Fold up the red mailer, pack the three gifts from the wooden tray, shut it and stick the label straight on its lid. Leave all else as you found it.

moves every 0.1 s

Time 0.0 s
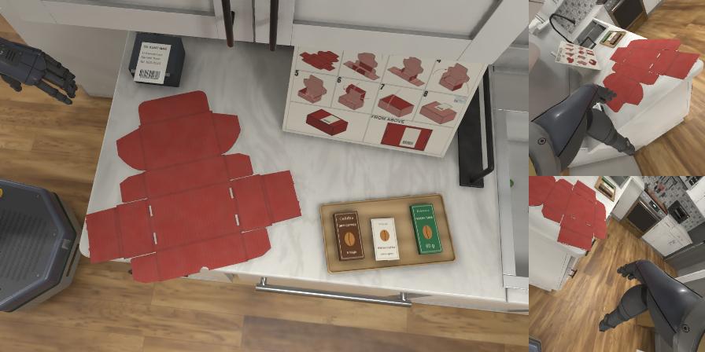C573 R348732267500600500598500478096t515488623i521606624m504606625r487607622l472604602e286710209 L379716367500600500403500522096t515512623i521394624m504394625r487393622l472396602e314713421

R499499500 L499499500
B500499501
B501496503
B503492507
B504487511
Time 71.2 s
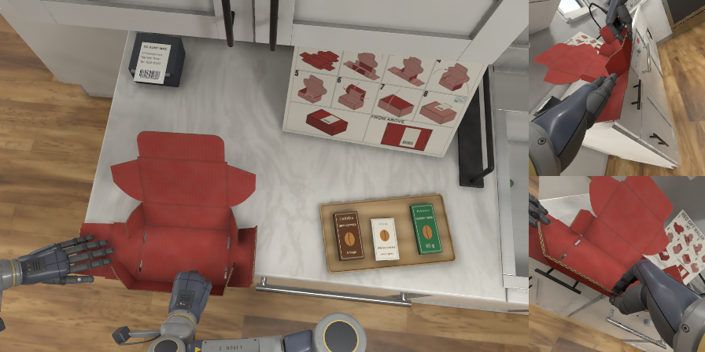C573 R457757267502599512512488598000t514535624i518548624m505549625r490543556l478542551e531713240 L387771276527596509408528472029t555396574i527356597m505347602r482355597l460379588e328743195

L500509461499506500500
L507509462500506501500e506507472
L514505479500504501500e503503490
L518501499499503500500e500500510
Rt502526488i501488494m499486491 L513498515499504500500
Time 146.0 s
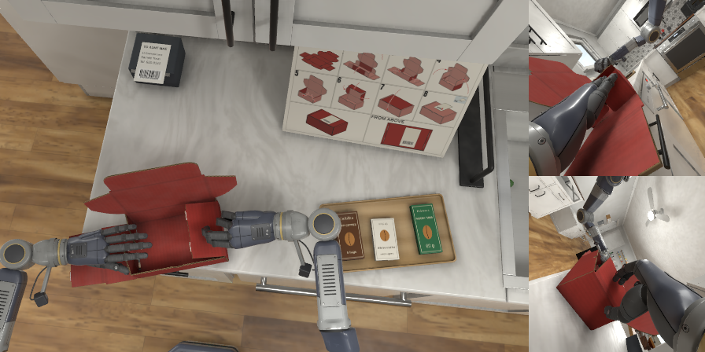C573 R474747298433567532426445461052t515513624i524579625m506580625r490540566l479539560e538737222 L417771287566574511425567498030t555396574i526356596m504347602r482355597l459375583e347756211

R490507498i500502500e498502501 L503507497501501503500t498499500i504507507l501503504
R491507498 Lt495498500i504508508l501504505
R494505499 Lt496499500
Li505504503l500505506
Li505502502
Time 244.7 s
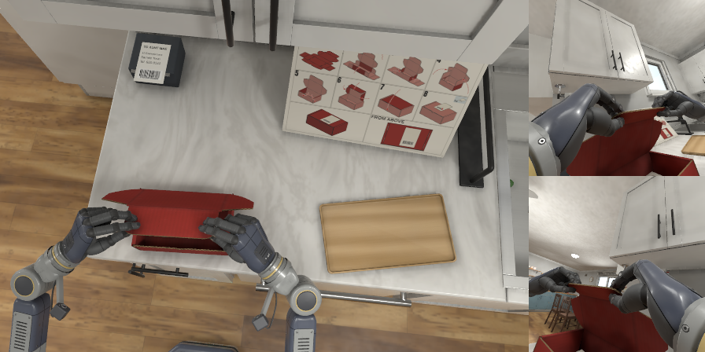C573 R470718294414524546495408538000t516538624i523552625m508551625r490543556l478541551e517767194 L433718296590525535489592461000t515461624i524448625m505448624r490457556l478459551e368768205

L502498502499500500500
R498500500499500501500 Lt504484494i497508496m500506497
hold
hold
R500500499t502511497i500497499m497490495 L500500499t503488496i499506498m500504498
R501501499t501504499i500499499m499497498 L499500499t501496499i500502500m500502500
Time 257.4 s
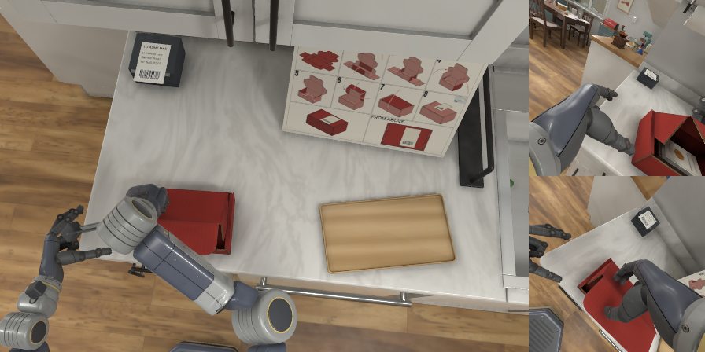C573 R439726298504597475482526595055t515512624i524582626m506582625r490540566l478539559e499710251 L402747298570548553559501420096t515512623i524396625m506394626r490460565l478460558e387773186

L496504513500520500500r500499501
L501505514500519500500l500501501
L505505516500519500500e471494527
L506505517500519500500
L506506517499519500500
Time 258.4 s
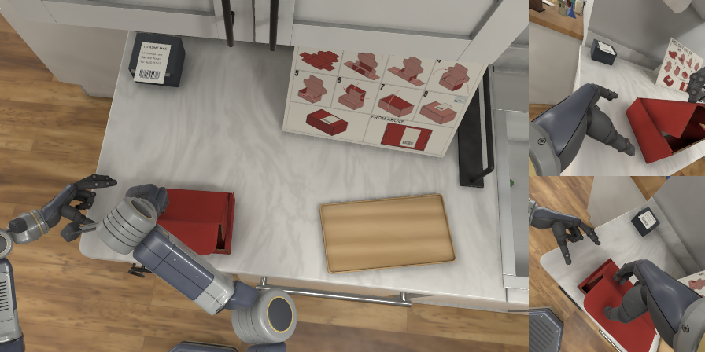C573 R439726298504597475482526595055t515512624i524582626m506582625r490540566l478539559e499710251 L407754315588547491490500400096t515512623i524398626m506394626r490460566l478461560e362762219

L519506512500518500500
L526506508500518500500
L531506503500516500500
L534506499500514500500
L529504494500510500500
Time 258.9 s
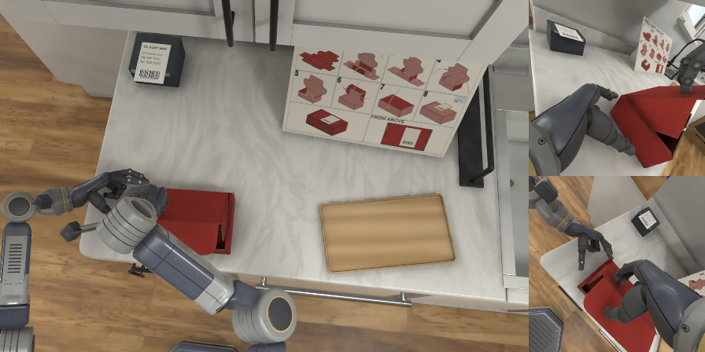C573 R439726298504597475482526595055t515512624i524582626m506582625r490540566l478539559e499710251 L422758316581547465460500408096t515512623i524398626m506394626r490460566l478461560e364752234

L521501489500505501500
L511500491
L504500495500500500500
Li500495499
L501499499i500495498
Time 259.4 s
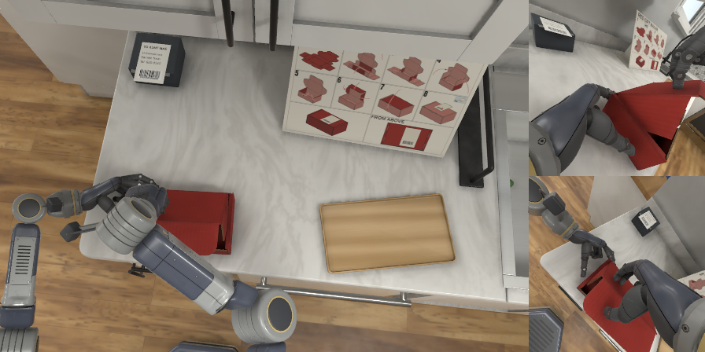C573 R439726298505597475482526595056t515511624i524582626m506582625r490540566l478539559e499710251 L426758314580547463458500409096t515512623i524395625m506394626r490460566l478461560e366753234

hold
Rt500501500 Li500499500
hold
Li500501501
hold
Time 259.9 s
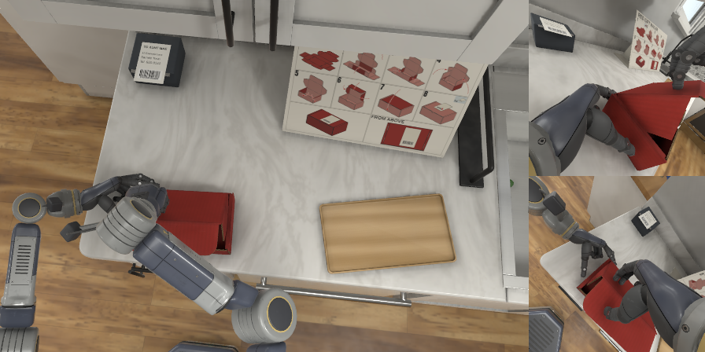C573 R439726298504597475482526595056t515511624i524582626m506582625r490540566l478539559e499710251 L426758314580547463458500409096t515512623i524394624m506394626r490460566l478461560e366753234

hold
R502503496507499501500t500502500 L501499498
R502506493515499502500 L501499496500499500500
R503508493517500503500
R502509495517500504500e521521491
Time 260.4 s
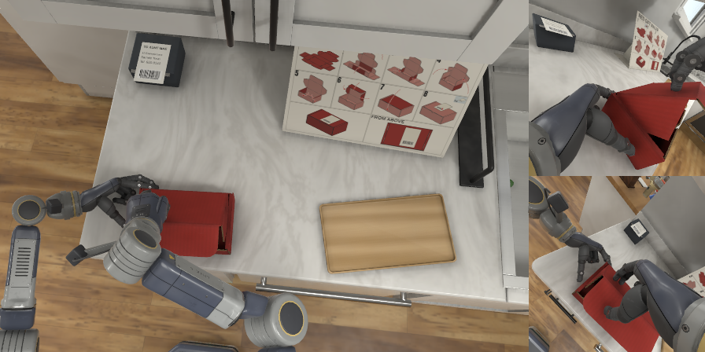C573 R439729297501600495481505598055t515512624i524582626m506582625r490540566l478539559e504717249 L426758313581547464459500409096t515512623i523395625m506394626r490460566l478461560e366754233

R502511498517500504500e520520490
R502512501517500504500
R502514503515500503500t499501501
R502514504512500502500 Li501498499
R502510503507500501500t499504500
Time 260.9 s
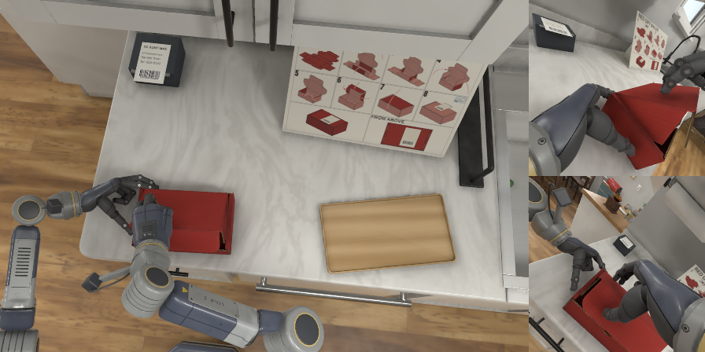C573 R439735299496598521481479596059t516508625i524582626m506582625r490540566l478539559e513727243 L426758313581547464459500409096t515512623i524395624m506394626r490460566l478461560e366754233

hold
R502502501501500500500t499506500
Rt499506500 Li500497499
Rt499507500
hold
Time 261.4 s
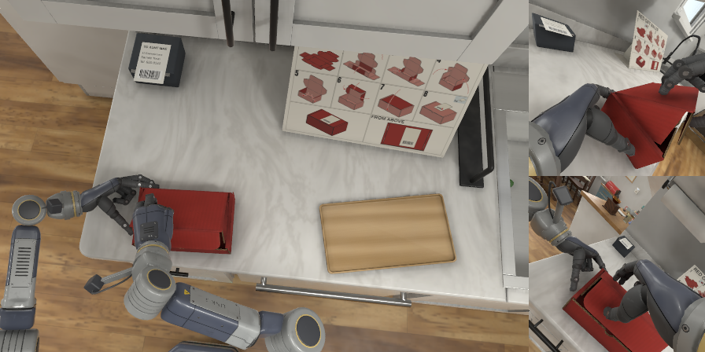C573 R439736299495597522481478596056t515511625i524582626m506582625r490540566l478539559e513729242 L426758313580547463459499409096t515512623i524393624m506394626r490460566l478461560e366754233

Rt499506500
hold
R501501502
R501503504t499505499 Li501502501
R501504505
R502504506 Li501503501
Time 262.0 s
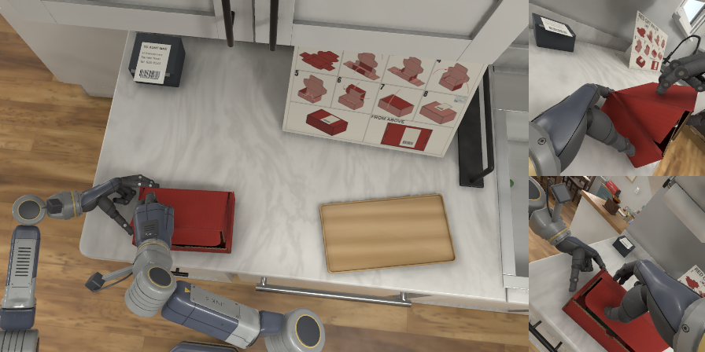C573 R439737300496597522481478595055t515512624i524582626m506582625r490540566l478539559e513729242 L426758313581547463459499409096t515512623i524392623m506394626r490460566l478461560e366754233

R502506504502500500500 Li500503501
R502508501505500501500
R501510498507500502500 Li500502501
R502510497508500501500
R502511495507500501500
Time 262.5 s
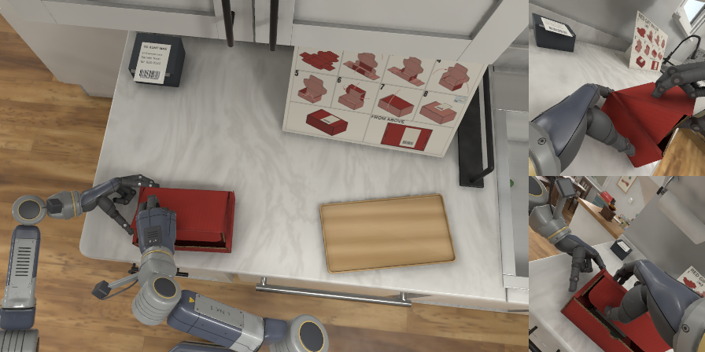C573 R439740300493595532481467593054t515513624i524582625m506582625r490540566l478539559e516734239 L426758313581547464459499409096t515512623i524392624m506394626r490460566l478461560e366754233

R502511495506500501500t499504501 Li500504501
R501509497504500501500
R501506499502501500500t499503501
Ri500498500e502499500 L500499499
Rt500503500 Li500503501
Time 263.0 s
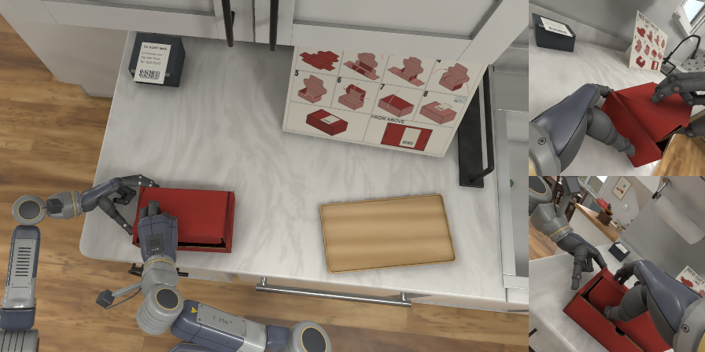C573 R439743299492593537482462591055t514512625i524583625m506582625r490540566l478539559e517738235 L426758313580547463459499409096t515512623i524394624m506394626r490460566l478461560e366754233

Ri500497500
R502502500497500499500t500501499i499500500m500502500
R501503500491500498500t500500499
R501504499485500496500
R501505499483500496500
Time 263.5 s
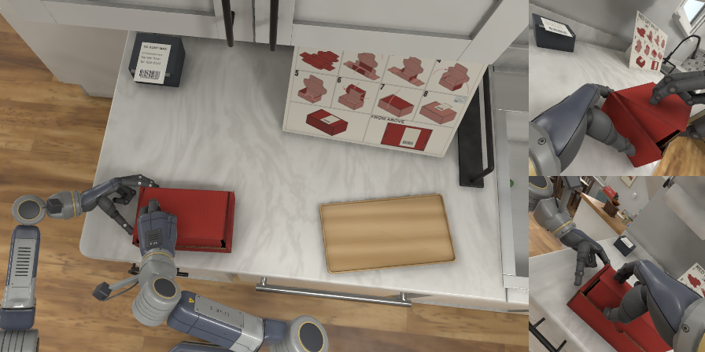C573 R439743298495597524480476595059t515511624i523584625m506585625r490540566l478539559e516735238 L426758313580547463459500409096t515512623i524395624m506394626r490460566l478461560e366754233

R501506499483500496500i500498500 L497500501
R501507499483500496500t500501500m501499501 L490499506
R500507499483500496500t500499500 L480498509500499500500i500503501e491491507
R500508500483500496500t500498500 L470497507501498501500i500499500e487491504
R500508499486500497500 L466494502503496503500i500497500
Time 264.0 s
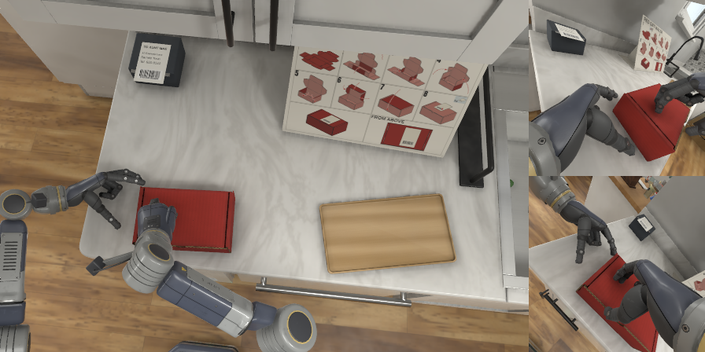C573 R439747297501600494480506598059t515511624i523583625m507585625r490540566l478539559e509728244 L416757317581548466461500408096t515512623i524396625m506394626r490460566l478461560e362751235

R500504498492500498500i500501500m500498500 L470486496506493505500
L478481491507490507500
L486480489508489508500
L490481489508490508500
L491481490508490508500
